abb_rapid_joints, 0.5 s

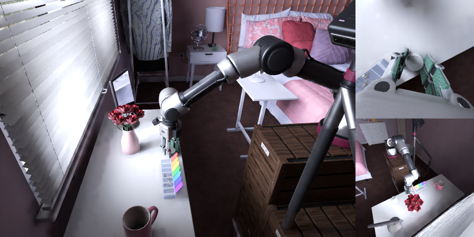R joints -90 62 64 0 55 -129, 326 642 23, 0 -1 -100, 64 -77 1, 41. Camera -438 691 667, 84 -9 -53, -10 -100 1
MoveAbsJ [-90.4,61.6,64.1,-0.3,54.7,-129.5], vmax, fine, tool0;
g_MoveTo 41.1;

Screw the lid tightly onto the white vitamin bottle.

MoveAbsJ [-86.0,55.9,68.4,-0.2,56.1,-139.1], vmax, fine, tool0;
g_MoveTo 31.7;
